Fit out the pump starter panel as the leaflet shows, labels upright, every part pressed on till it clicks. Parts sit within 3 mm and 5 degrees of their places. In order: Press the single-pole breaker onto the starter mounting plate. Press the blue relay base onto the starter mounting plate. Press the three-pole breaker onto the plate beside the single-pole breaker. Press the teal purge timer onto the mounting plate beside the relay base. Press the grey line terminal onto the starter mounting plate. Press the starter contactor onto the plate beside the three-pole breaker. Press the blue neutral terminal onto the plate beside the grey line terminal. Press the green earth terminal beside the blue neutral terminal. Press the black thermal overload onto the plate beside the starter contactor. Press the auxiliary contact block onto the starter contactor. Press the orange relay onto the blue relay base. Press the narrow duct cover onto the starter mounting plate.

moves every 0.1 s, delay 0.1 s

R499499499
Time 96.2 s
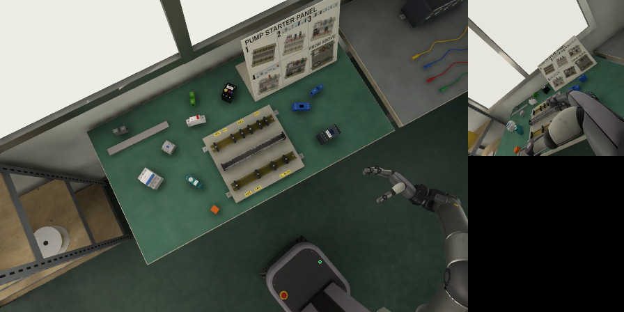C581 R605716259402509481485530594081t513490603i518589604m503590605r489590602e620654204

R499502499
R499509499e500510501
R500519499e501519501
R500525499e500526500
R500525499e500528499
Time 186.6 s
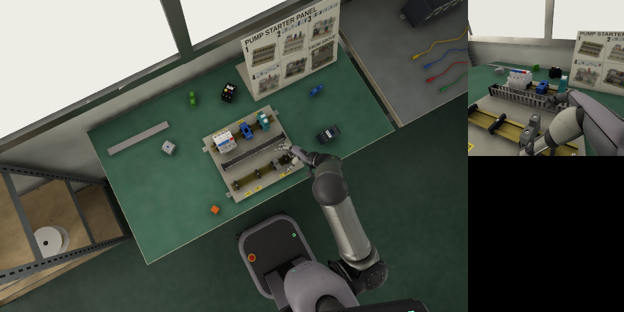C581 R548779290433570475464498593081t513489603i520587605m506588605r492534553e562686254

R552484522499541500500e512482494
R553487523499542500500e509486494
R552490523499542500500
R552492523500542499500
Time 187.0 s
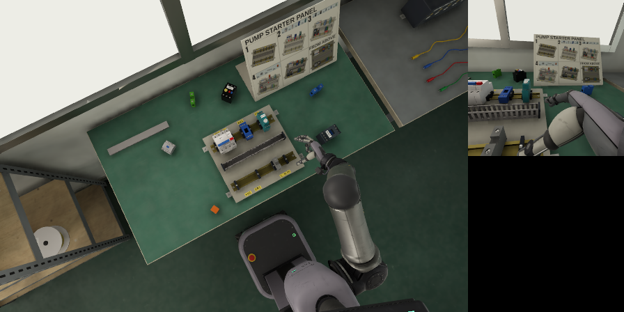C581 R564773298429570505506499600081t513489603i520587605m506590605r492534555e566680253

R552495523500542499500
R551496523500542499500
R548498523499541500500e493502499
R544500521499538500500
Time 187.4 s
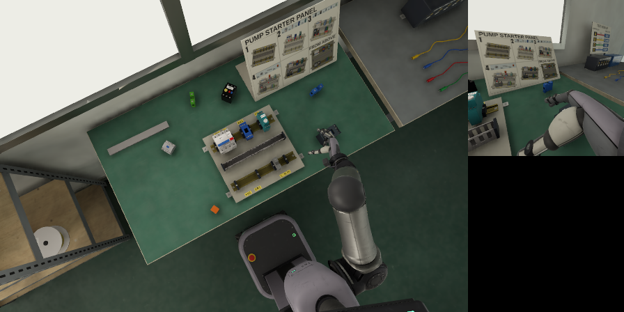C581 R581771307439570536550499587081t513489603i520587605m506590606r492534555e568677251

R537503519500533500500t500501500
R531505516500528500500
R522506512500520500500
R514506507500513500500
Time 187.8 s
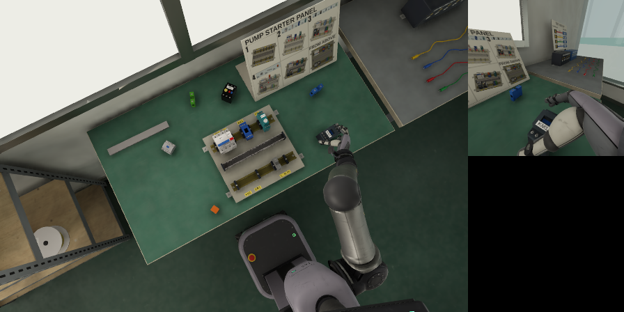C581 R595772314456570556579500562081t513490603i520587605m506590606r492534555e566679252

R508505504500508499500
R504503502
hold
R500500499500501500500
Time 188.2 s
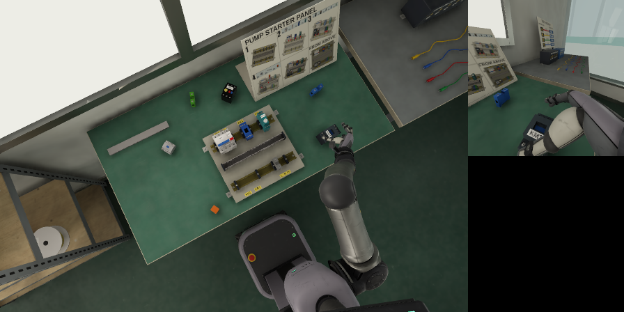C581 R599774317463571560585500552081t513490603i520587605m506590606r492534555e564682253

R500500499
hold
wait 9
R499508499
R499517498
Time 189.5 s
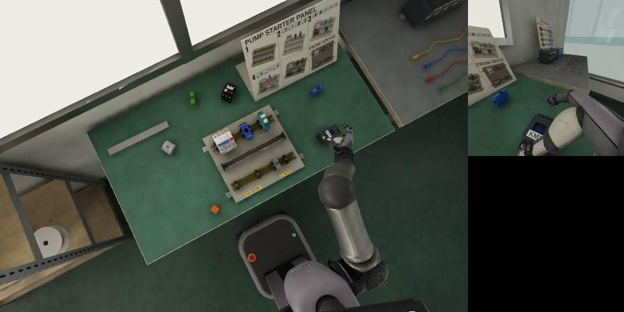C581 R599774317464571561586500551081t513490603i520587605m506590606r492534555e564682253

R499524498
R499525499e495524510
R499522499e494523508
R499518499e497519507
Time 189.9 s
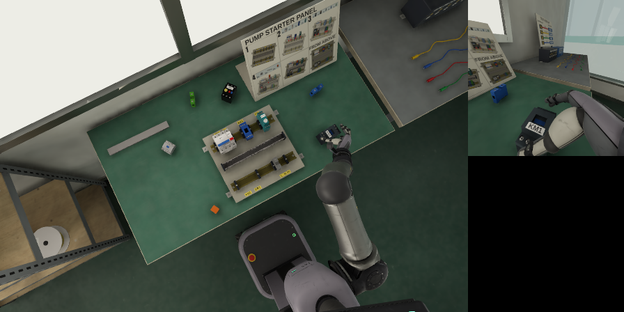C581 R599780317464571561586500551081t513490603i520587605m506590606r492534555e564688256

R499511499
hold
hold
Ri500502499
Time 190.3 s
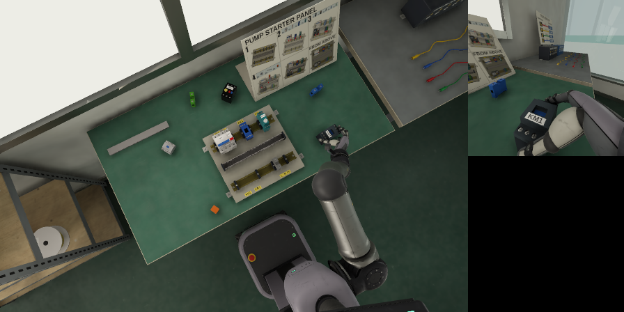C581 R599785317464571561586500551081t513490603i520588605m506590606r492534555e563692258

hold
Ri500502499
Ri500503499
hold
Ri500503499
Ri500501500
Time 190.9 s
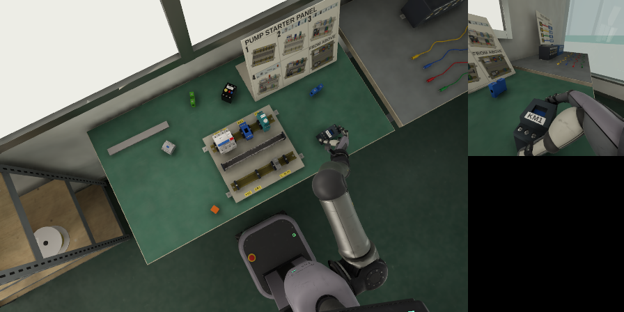C581 R599785317464571561586500551081t513490603i520589604m506590606r492534555e563693258

Rt500503501i500498501m500498500
Rt500510502i500494502m500495500
Ri500495501
Rt500502501i500495501m500496500
Ri500501500m500496500
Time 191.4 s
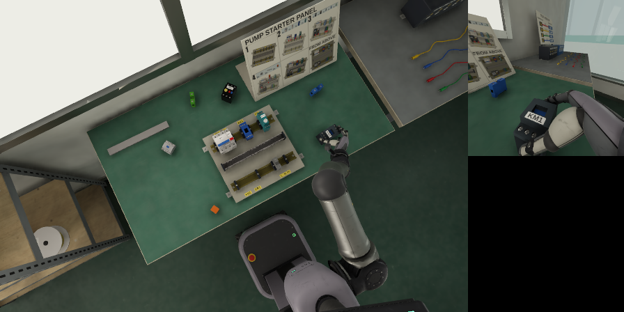C581 R599785316464571561586500551078t513496604i520586605m506586605r492534555e563693258

Rm500496500
Rt500501500m500495500
Rt500508502i500495501m500498500
Rt500517503i499490502m500495500r500500498
Rt500525503i499488502m500490500
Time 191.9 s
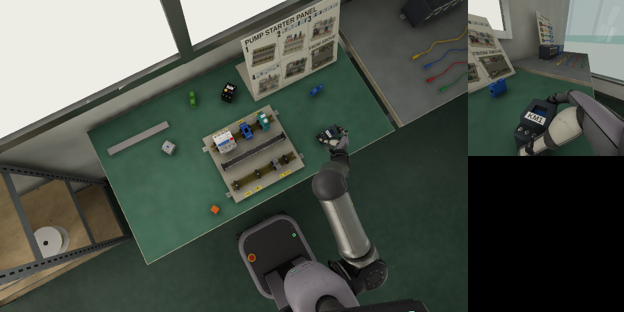C581 R599785316464571561586500551079t513493604i520586605m505583605r492534555e563692258

Rr500500497
R498492499i499490502m500488500
R495482499500498499500t499521501r500500498
R484472496501493499500i500489502r500500498
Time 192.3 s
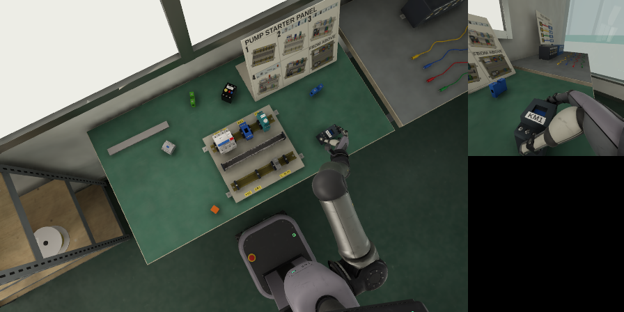C581 R599785316463571560586501551073t513498605i520584606m505583605r492534552e563692258

R470465492501486500500
R457465488501481500500t502519502m500487500r500500498
R450470486500477500500e493470476
R446475484500475500500t503519502r500501498e492476477
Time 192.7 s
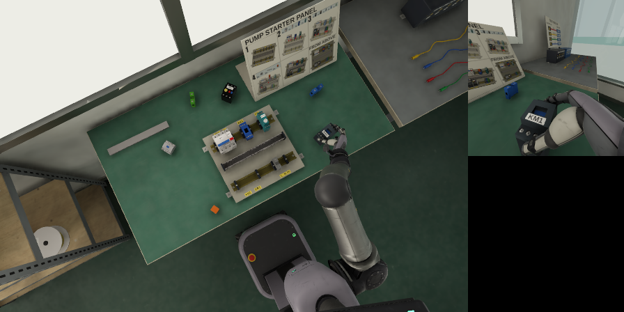C581 R591776315457571556579500561072t511498605i520583606m505583605r492534550e562683252

R445480483500474500500
R445483481500474500500e503478483
R445485479500474500500t503520501r500501499e508479486
R446486478500474501500e507481486
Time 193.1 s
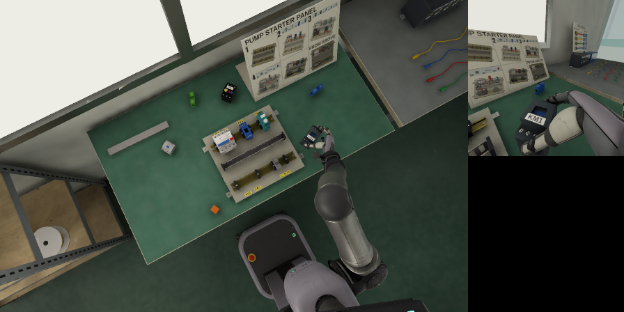C581 R574769310444571542560500580073t512498605i520583606m505583606r492535548e559676246

R447487477500474501500e503485486
R447489475500474500500e508485489
R446489473501474500500e511485491
R447490472501475500500e509487491
